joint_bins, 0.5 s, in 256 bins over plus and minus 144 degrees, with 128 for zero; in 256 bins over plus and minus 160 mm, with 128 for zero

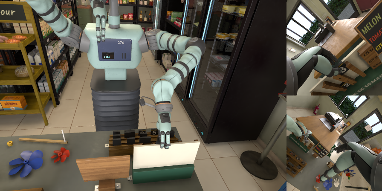R joints 140 55 -85 103 -110 104 -135, 403 -40 540, 0 0 -100, 100 0 0, 81, tips 13 -10 103, 18 89 104, 3 90 105. L joints 94 50 -98 85 68 -56 94, 638 165 214, 14 0 -99, -99 -2 -14, 20, tips 12 -21 104, 17 -53 105, 3 -55 105. Torso joints 302. Base. Camera 1074 8 701, -83 14 -53, 14 99 5

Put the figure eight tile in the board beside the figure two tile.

128 128 128 128 128 128 128 255 128 128 128 128 128 128 128 128 128 123 125 128 125 122 130 130 77 128 131 128 128 122 128 128 122 128 128 128 128 128
